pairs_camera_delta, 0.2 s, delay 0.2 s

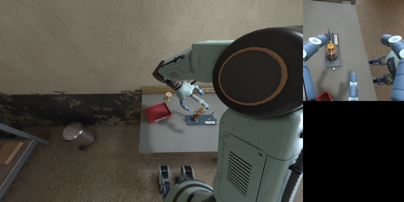R 246 10 531, 77 56 31, -44 82 -38, 110, tips 0 -62 147, 55 32 147, -55 32 147. Base. Head 0 52. Camera 722, 0 -61 -79

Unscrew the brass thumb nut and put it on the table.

position x=+18 y=-7 z=+9 rotation rx=+8.0 ry=+2.9 rz=+15.3 grip=-14 thumb thumb_x=+0 thumb_y=+9 thumb_z=+0 index index_x=-6 index_y=-3 index_z=+0 middle middle_x=+6 middle_y=-3 middle_z=+0 | base forward=+0 left=+0 turn_left=+0.0
